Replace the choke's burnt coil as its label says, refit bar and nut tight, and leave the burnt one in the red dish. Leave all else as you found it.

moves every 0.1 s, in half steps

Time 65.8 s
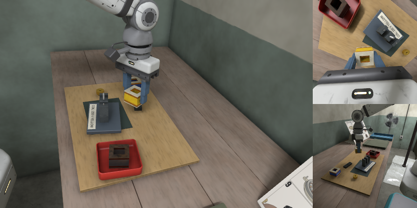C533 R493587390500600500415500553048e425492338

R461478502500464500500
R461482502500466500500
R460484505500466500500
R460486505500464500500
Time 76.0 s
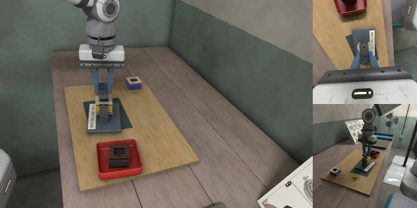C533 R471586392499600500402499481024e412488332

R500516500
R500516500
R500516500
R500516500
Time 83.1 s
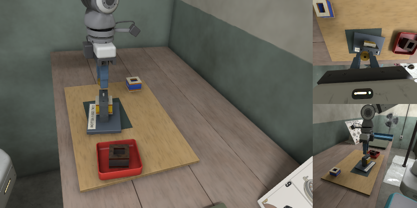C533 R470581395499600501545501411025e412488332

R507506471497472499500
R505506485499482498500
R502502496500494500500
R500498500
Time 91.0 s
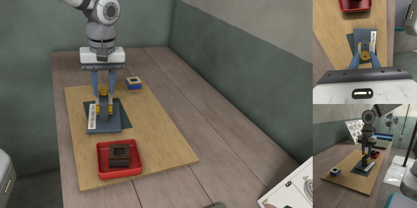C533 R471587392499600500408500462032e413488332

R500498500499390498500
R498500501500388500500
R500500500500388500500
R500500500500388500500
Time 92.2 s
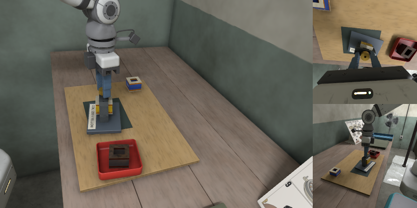C533 R471587393500600500554500416032e413488333

hold
R498500501
R498500501500508500500
R498500501501546502500
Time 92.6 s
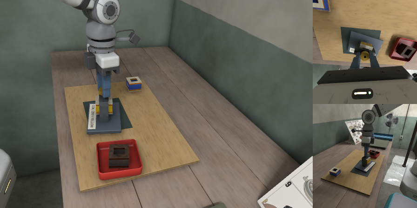C533 R471587392500600500554500416026e413488333

R498500501501588502500
R498500501500608500500
R498500501502612499500
R498500501503612501500
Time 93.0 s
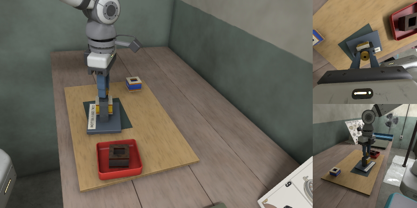C533 R471587392500600499493499400026e413488332

R497500502503612501500
R498500504503614501500
R498500504503614501500
R498500504502612499500
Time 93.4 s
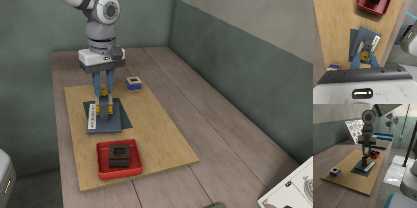C533 R471587392500600499415500447026e413488333

R499500503502612499500
R499500503503612501500
R499500503502612499500
R501500504502612499500
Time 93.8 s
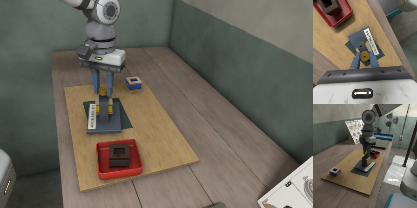C533 R471587392500600499404500527026e413488333

R501500504502612499500
R501500504502612499500
R502500503502614499500
R502500503502614499500
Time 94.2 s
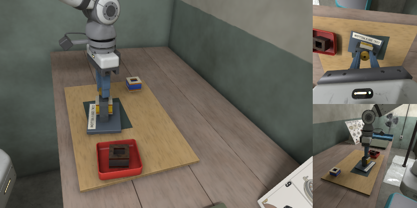C533 R471587392499600500456500590026e413488333

R501500502502612499500
R501500502502612499500
R501500502502612499500
R501500502502612499500
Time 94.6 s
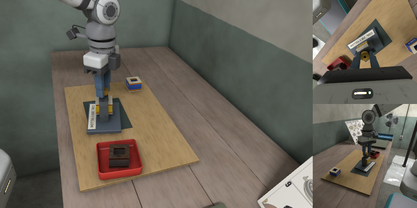C533 R471587392499600500538500593026e413488332

R501500502502612499500
R501500502500612500500
R500500500500612500500
R500500500502612499500
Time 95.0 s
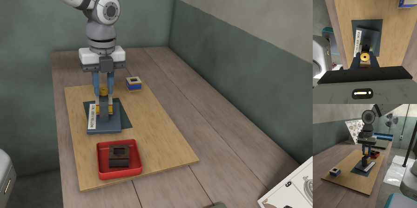C533 R471587393499600500590501544026e413488333

R500500500500610500500
R500500500500610500500
R500500500500604500510
R500500500500566500507
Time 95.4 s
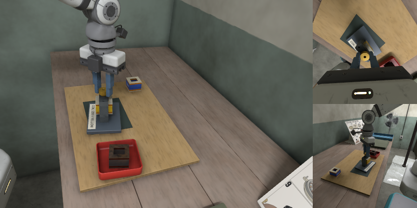C533 R471587393500600500589500455026e413488333

R500500500500524500500
hold
hold
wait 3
R500500500500454500500
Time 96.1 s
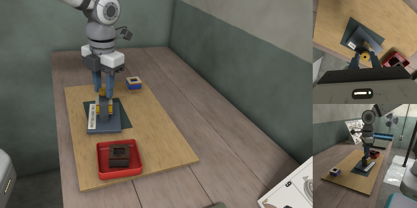C533 R471587393500600500584500446033e413488333

R500500500499408498500
R500500500499390498500
R497500499500388500500
R500500500500388500500
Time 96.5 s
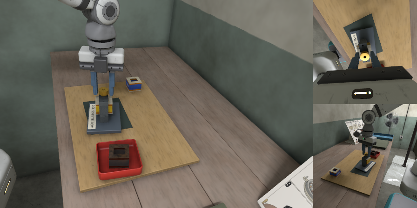C533 R471587393500600500598500518033e413488332

R500500500500388500500
R500500500500388500500
R500500500500388500500
R500498500499390498500
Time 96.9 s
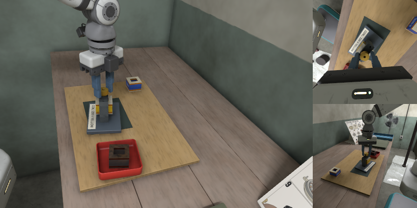C533 R471587393500600501552500585033e413488332

R500500500499390498500
R500500500498388501500
R500500500498388501500
R500500500500388500500
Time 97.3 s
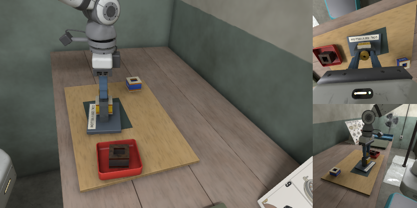C533 R471587393500600500472500596033e413488333

R499498498500388500500
R500498500499388498500
R500500500499388498500
R500500500500390500500
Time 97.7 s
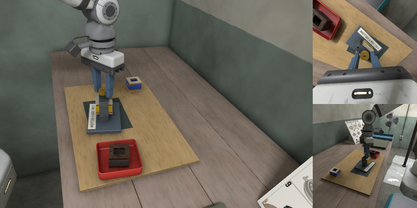C533 R471587393500600500410500543033e412488332

R500500500500390500500
R500500500499388498500
R500500500499388498500
R500500500498388501500
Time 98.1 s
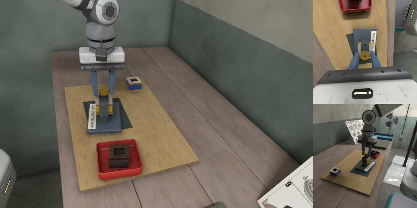C533 R471587393500600500407500462033e412488332

R500500500498388501500
R500500500500388500500
R499498498500388500500
R500500500500390500500
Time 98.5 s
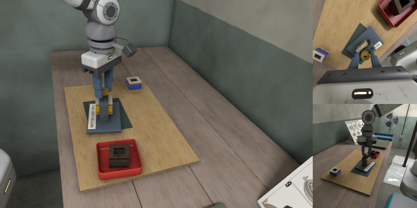C533 R471587392500600500466500406033e413488333

R500500500500390500500
R500500500500388500500
R500498500500396500500
R500500500500434500500
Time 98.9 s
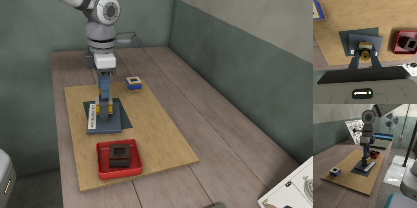C533 R471587393500600500545500411033e413488333

R500500500
hold
R500500500502500499490
hold
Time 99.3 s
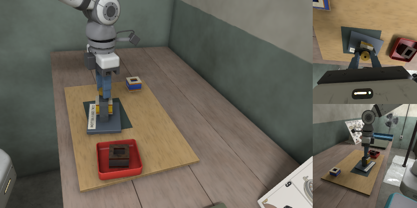C533 R471587393500600500555500416033e413488333

hold
hold
R498498501500508500500
R498498501500548500496
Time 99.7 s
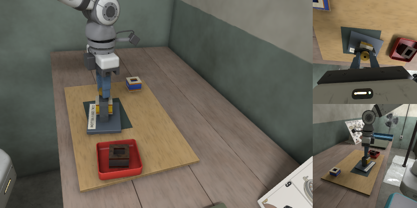C533 R471587392500600500553500415026e412488332

R498500501500588500500
R498500501500608500500
R498500501500612500500
R498500501501612502500
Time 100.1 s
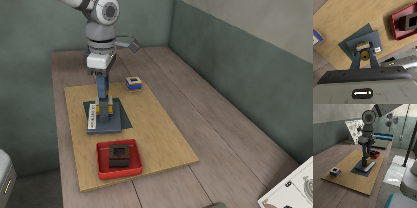C533 R471587392500600500493500400026e413488332

R498500501501614502500
R499500503501614502500
R499500503502612499500
R499500503502612499500
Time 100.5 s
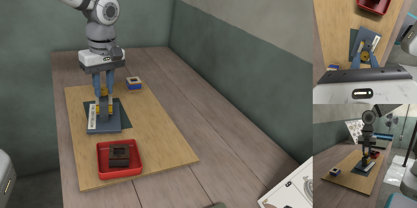C533 R471587392500600499415500447026e413488333

R499500503503612501500
R499500503503612501500
R499500503502612499500
R499500503502612499500
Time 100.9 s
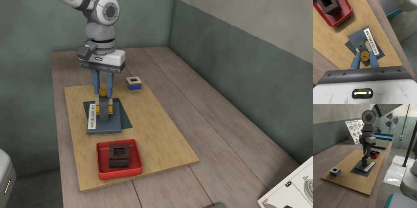C533 R471587392500600500401500517026e413488333

R499500503502614499500
R501500502502614499500
R501500502502612499500
R501500502502612499500
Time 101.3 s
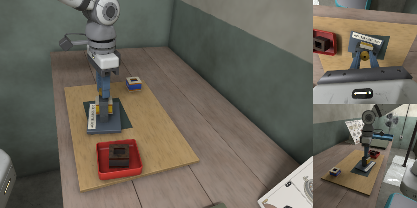C533 R471587392500600500456500590026e413488333

R501500502502612499500
R501500502502612499500
R501500502502610499500
R501500502502610499500
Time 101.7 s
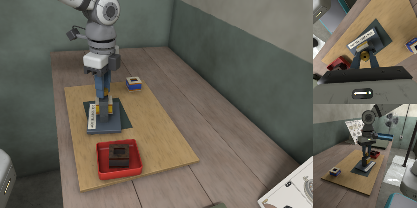C533 R471587392500600499528501596026e413488333

R501500502502612499500
R501500502502612499500
R501500502502612499500
R500500500502612499500
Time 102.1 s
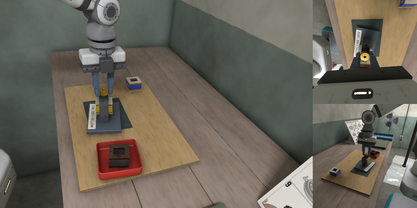C533 R471587392499600499594501534026e413488333

R500500500502612499500
R500500500502612499500
R500500500501604497510
R500500500501564497507
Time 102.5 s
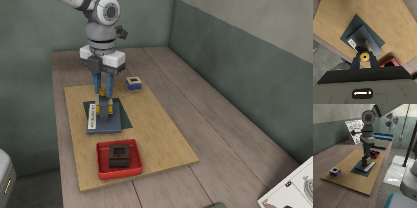C533 R471587392500600500589500455027e413488333

R500500500502524499500
R500500500500504500500
hold
hold
